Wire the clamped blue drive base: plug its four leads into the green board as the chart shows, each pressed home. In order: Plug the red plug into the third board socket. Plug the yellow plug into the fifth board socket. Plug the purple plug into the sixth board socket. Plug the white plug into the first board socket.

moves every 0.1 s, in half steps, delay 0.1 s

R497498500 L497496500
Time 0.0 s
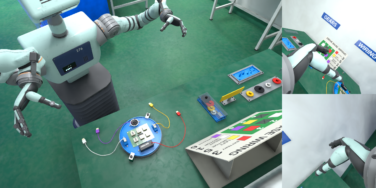C551 R427597310574540446442500419081t513490603i518589604m503590605e340564336 L530609426471514405404493528081t513510603i518411604m503411605e486648522

E499508
E496524
E493538
E493536
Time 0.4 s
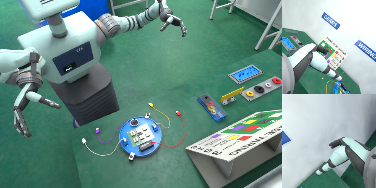C551 R428597310574540446442500419081t513490603i518589604m503590605e340564336 L530609426471514405404493528081t513510603i518411604m503411605e486648522

hold
hold
hold
hold
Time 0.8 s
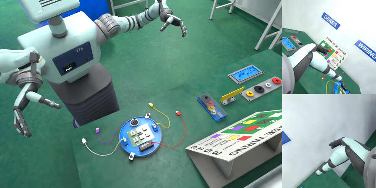C551 R428597310574540446442500419081t513490603i518589604m503590605e340564336 L530609426471514405404493528081t513510603i518411604m503411605e486648522

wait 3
B502503497
B508511490
B515522479
B523532469
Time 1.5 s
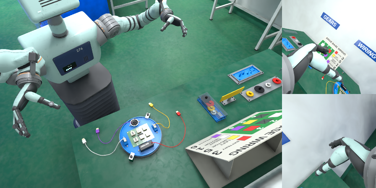C551 R427597310574540445440500420081t513490603i518589604m503590605e341564337 L531608425470514406405493530081t513510603i518411604m503411605e490648521

B529540462
B533545457
B535547454
B535546455
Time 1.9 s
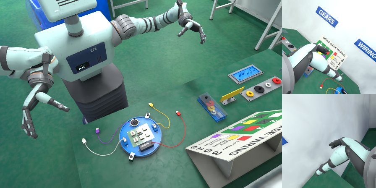C551 R436597307566540436431500428081t513490603i518589604m503590605e354564347 L554609408458513410409493542081t513510603i518411604m503411605e529648507

B532542459
B526535465
B519527474
B511516485
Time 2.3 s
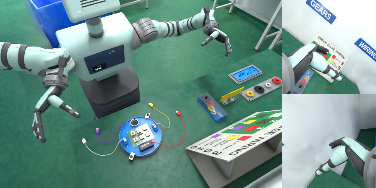C551 R442597303558540429422500437081t513490603i518589604m503590605e364565352 L572610389447514416415492552081t513510603i518411604m503411605e555648493

hold
hold
hold
hold
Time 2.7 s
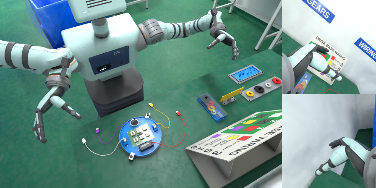C551 R441597304557540428421500438081t513490603i518589604m503590605e365564353 L572609387446514417416493554081t513510603i518411604m503411605e557648491

hold
hold
hold
hold
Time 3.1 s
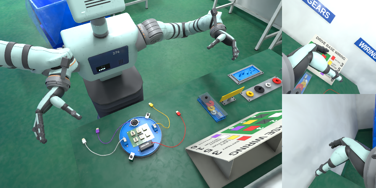C551 R442597303557540428421500438081t513490603i518589604m503590605e365564353 L573609387446514417416492554081t513510603i518411604m503411605e557648491

hold
hold
R499494502e505484513 L499492502e499486506
R498480505e515442553 L498478504e496450527
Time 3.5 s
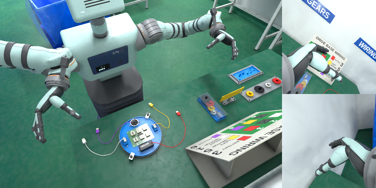C551 R442597303557540428421500438081t513490603i518589604m503590605e365564353 L573609387446514417416493554081t513510603i518411604m503411605e557648491

R495464506498500499500e522416572 L495466506498500499500e495420535
R493460506e518432543 L495464506e495420531
R497474503e509464509 L497474501e500436520
R498496495502500501500e505488494 L501492494502500501500e502462510
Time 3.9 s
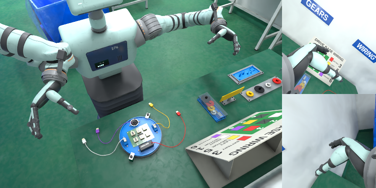C551 R442590304557539427421499438081t513490603i518589604m503590605e369549364 L572602388446513417416494554081t513510603i518411604m503411605e556630498

hold
hold
hold
hold
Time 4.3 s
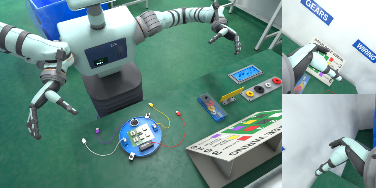C551 R442591303557540428422500438081t513490603i518589604m503590605e369549363 L573603386446514417416492554081t513510603i518411604m503411605e556629499

Rt501500500i500501500
R497496501t517510502i501506498m500503500
Rt542535496i502514493m500511497
Rt550560481i504526483m500524492
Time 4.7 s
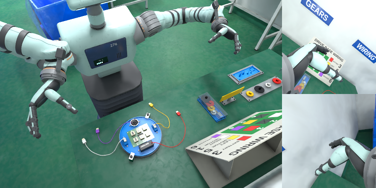C551 R442590304557540428422500438081t516491604i518590604m503590605e369549363 L573603387446513417416493554081t513510603i518411604m503411605e556629499

Rt530576465i504524482m500532485
Rt498567463m500524486
Ri501507493
Rt486518490i500503497m500505495
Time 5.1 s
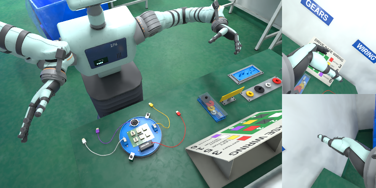C551 R442590303557540428422500438040t566566574i522616587m503622593e369549363 L573603387446513417416493554081t513510603i518411604m503411605e556629499

R497498501t493502500i496491508m500494505
Rt494488508i492465521m500459517
Rt487476510i492439522m501422501
Rt478466505i496438512m502423473
